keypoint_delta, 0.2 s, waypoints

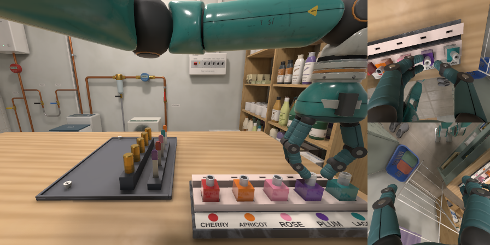R 347 -140 -130, 0 100 0, -70 0 71, 126, tips 0 -75 146, 12 74 147, -12 74 147. L 230 146 245, 0 100 0, 97 0 -26, 20, tips 0 19 146, 12 -18 147, -12 -18 147. Base. Head 45 14. Camera 237, 0 25 97, 100 0 0

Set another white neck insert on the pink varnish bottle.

R499500499500500502500499502i500500500m500500500 L500476499500500502500500502t500500500i500499500m500500500 B500500500 E499500
